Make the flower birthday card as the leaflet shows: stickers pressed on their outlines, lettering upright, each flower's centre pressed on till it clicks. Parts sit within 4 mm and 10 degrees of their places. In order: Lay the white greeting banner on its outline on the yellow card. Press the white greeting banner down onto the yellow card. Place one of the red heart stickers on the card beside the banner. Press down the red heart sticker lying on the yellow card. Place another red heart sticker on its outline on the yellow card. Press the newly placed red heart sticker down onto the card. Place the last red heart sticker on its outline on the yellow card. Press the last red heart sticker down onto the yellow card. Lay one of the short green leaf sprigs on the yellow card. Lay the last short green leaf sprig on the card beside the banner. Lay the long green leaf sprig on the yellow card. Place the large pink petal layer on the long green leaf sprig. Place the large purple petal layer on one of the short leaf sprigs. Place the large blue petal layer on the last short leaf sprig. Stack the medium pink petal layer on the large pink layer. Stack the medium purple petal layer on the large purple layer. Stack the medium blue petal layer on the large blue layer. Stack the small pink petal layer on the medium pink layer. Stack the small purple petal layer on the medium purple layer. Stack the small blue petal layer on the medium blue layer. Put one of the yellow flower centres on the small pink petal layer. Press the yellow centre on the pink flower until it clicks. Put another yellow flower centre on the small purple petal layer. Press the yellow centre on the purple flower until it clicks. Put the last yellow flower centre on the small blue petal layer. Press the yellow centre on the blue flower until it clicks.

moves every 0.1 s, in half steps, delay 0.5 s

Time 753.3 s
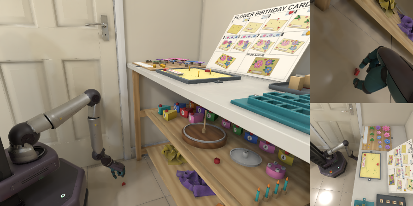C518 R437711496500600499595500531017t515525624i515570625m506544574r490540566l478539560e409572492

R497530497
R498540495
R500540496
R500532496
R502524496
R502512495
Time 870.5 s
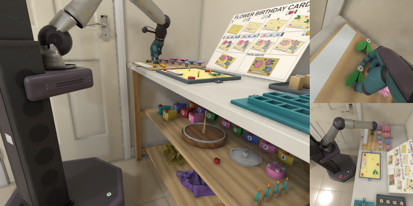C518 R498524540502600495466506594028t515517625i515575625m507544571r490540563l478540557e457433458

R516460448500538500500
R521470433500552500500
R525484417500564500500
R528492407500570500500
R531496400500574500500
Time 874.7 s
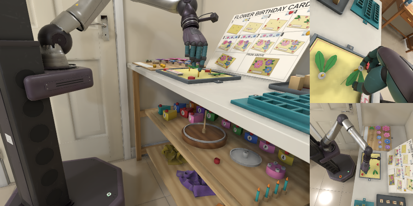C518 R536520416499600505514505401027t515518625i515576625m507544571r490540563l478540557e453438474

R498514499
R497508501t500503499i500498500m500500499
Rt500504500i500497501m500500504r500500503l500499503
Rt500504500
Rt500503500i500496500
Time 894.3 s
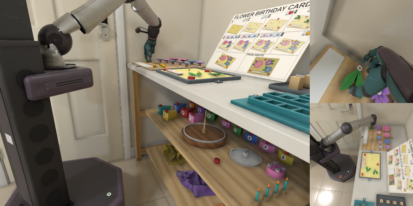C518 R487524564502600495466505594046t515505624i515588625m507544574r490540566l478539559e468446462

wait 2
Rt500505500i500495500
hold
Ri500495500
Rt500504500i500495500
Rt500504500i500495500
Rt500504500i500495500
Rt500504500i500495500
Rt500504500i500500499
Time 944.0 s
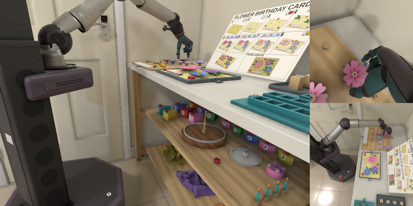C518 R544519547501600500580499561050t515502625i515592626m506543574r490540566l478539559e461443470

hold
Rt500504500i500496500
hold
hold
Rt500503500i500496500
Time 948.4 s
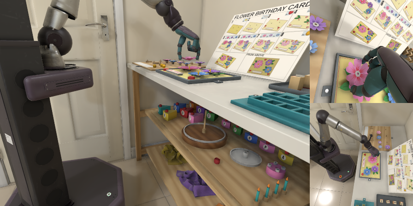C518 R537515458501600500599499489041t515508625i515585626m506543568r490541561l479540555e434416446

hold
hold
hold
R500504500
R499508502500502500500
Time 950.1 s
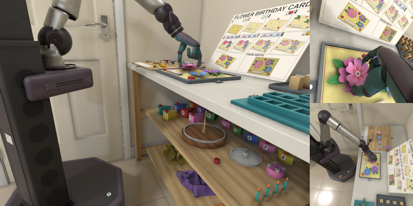C518 R536521451501600500598499482041t515508625i515585626m506543568r490541561l479540555e437417448

R498496499t500499500i500501500
Rt500497500i500503500
Rt500495500i500505500
Rt500496500i500504500
Ri500503500m500500502r500500502l500500502
Rm500500504
Rm500500505r500500502
R499498497r500500502l500500502
R499494497r500500502
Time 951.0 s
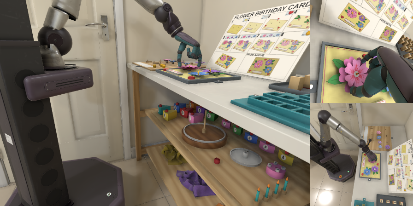C518 R536521452501600500598499482049t515503625i515590626m506543568r490541561l479540555e437417448

R498488499r500500502
R498482499l501499501
R498474499r500499501e490492483
R498470499m500500501e489490480
R499470497e488492484
R501472498e489494491
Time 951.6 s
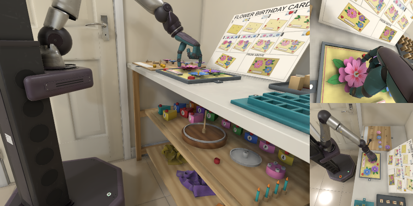C518 R536520451501600500598499482049t515503625i515591626m506543574r490541565l478540558e436417448

R500482500
hold
hold
R498498499
hold
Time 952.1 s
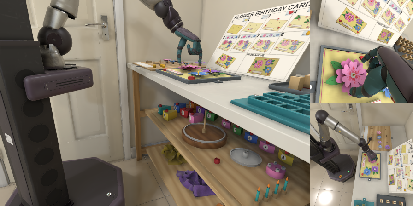C518 R536515451501600500598499482049t515503625i515591626m506543574r490540566l479539559e434415445

hold
Rt500499500i500501500
Rt500496500i500505500
Rt500491500i500510500
Rt500488499i500512498
Rt500489498i500509498
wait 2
Ri501500500
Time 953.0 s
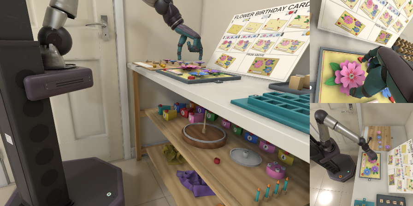C518 R536513452501600500598499482054t515500625i515594626m506543575r490540566l479539559e433415445

hold
R501500507500496500500t500516502i500489502
R505502519500490500500t501517499i500483498
R512504538500484500500t500515497i500484496
R518506558500476500500t500509491i500487487
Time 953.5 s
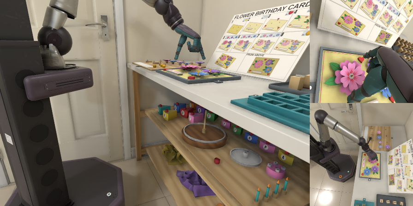C518 R536513451501600500598499482072t515488623i515606624m506543575r490540566l479539559e433415445

R524506574500468500500t500504494i500495492
R529508589502462501500t500503495i500497493
R532508595502460501500t500503497i500499500
R535508599502458501500t500505498i500497500m500500498r500501498l500500499
R537506599501458498500t500502498i500499500m500500499r500501500l500500501
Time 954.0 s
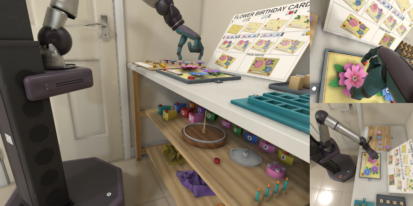C518 R538514457501600499600499491042t515507620i515584619m506543575r490540566l479539559e436416445

R540504598501458498500t500502500i500498499m500500498r500500499l500500499
R542500597501458498500m500500497r500500498l500500498
R543498595502458501500i500499499r500500497
R544498589502460501500t500499497i500502499m500500502r500500502l501500502
R545502581502462501500t500500499i500500499m500500503r500500502l501500502
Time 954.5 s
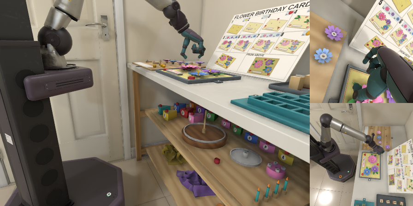C518 R545516477500600499598500520034t515513614i515580614m506543573r490541565l479539559e446421444

R543510567501468498500t500499498i500502500m500500503r500500502
R537518551501474498500t500499498i500501500r500500501
R525520533501482498500
R512514516t500500499
hold
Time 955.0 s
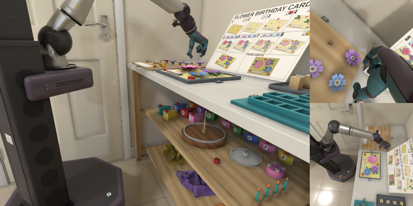C518 R555517498499600500587501549034t515513613i515580612m506543573r490540565l479539559e461431443

R499500502
hold
hold
hold
hold
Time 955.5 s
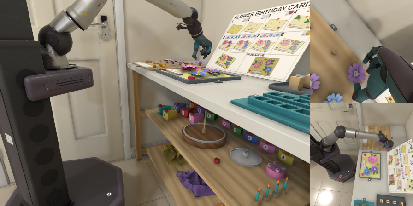C518 R561520505500600500580500560035t515513611i515581612m506543574r490540566l479539559e468439444

hold
R496498500
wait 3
R501504498
R502510496500498500500
R502518496
R501522498
R498520499
R498516499
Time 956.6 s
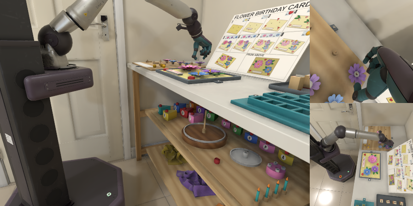C518 R561520505500600500580500560035t515513611i515581612m506543574r490540566l479539559e468439444

R498510499
hold
hold
hold
Rt501505496i501496496
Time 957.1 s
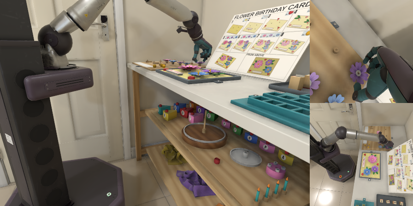C518 R561525505500600500580500560035t515513611i515581612m506543574r490540566l479539559e470441444

hold
Ri501496496
Rt500504499i500497499
Rt501505499i501495499
hold
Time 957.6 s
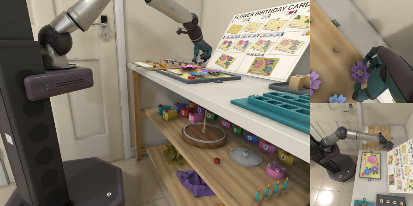C518 R561526505500600500580500560033t515514610i516580611m506543574r490540566l479539559e470441444

Ri501495500
hold
Rt500505499i500494499
Rt499500499
Rt499502499i500497498
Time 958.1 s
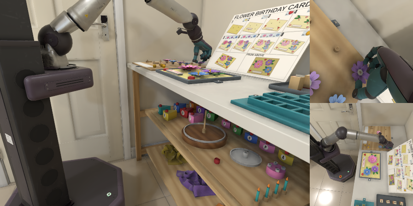C518 R561526505500600500580500560027t517518607i517576608m506543574r490540566l479539559e470441444

Rt500503499i501496498m500500497r500500497l500500498
hold
Rm500500497r500500497l500500497
Rm500500497r500501498
hold
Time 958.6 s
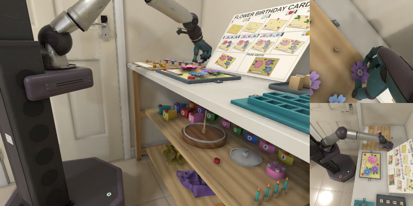C518 R561526505500600500580500560027t516517607i516575609m506543574r490540566l479539559e470441444

hold
R498492499
R496486498
R498476499m500500499r500500499l500501499
R495468498
R485458489500504500500
R471454476500510500500
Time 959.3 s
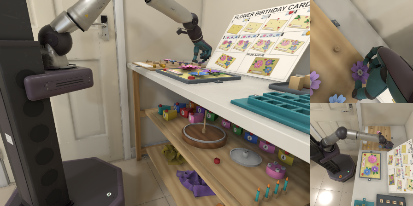C518 R561526505500600500580500560027t517518607i516575608m506543569r490541562l479539556e470441444

R463464451500518500500
R459478429500526500500
R463492405500530500500
R470496390500534500500
R479498379500536500500
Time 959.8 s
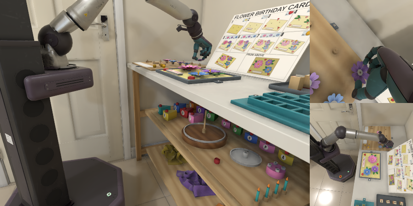C518 R560520504500600500581500559027t517518607i516575608m506543568r490541561l478540555e466437443

R485498375500536500500
R489500375500536500500e467474477
R494498375500536500500
R497498374499538502500
R500498376499538502500
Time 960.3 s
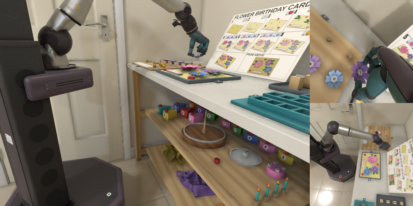C518 R553516487500600500591500542027t517518607i516575608m506543568r490541561l478540555e455426439

R503498374500538500500
R502500376500536500500
R503504383500534500500
R506510393498530499500
R505520415498526499500
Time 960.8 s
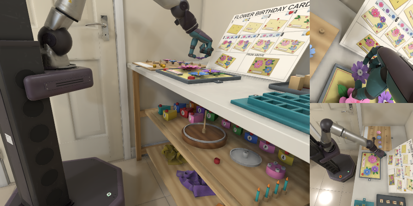C518 R551517460500600500599500515027t517518607i516575608m506543568r490541561l478540555e448421435

R502526435498520499500
R500520461
hold
hold
hold
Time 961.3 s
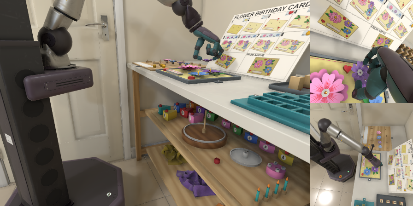C518 R552518435500600500599500490027t517518607i516575608m506543568r490541561l478540555e448421433

hold
R499502502
R501504503
R501508503
R499510502
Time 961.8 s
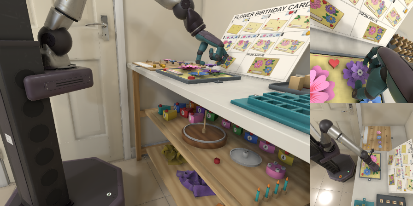C518 R552521428500600500599500483027t517518607i516575608m506543568r490541561l478540555e450422433

R497514501
R497516501
R498516499
R498512499
R498506499
hold
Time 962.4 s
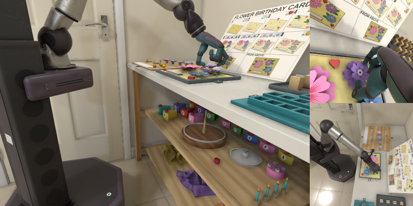C518 R553523428500600500599500483027t517518607i516575608m506543568r490541561l478540555e451423434

hold
hold
Rt499501500i500498500m500500501r500500501l501500501
Rt499498502i499503502m500500504r500500502l501499503
Rt499495504i499505504m500500506r500501503
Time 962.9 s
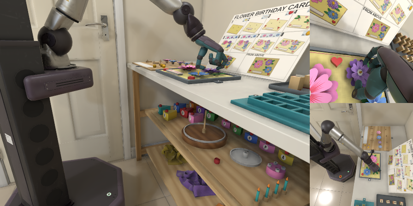C518 R553526429500600500599500483027t517518607i516575608m506543568r490541561l478540555e452423434

Rt499494504i499506504r500500502l500499503
Rt499496502i499504502r500500502
hold
R498500499r500499501l500500501
R498498499r500499501
R498494499
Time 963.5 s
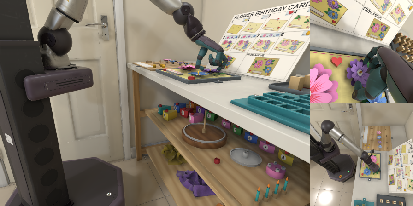C518 R553525429500600500599500483033t516514610i515579612m506543574r490542564l479539558e452423434

R498492499
R498486499i500501500
R498482499i500500499
R498474499i500499500
R497468503
R493464516
R488464536500502500500
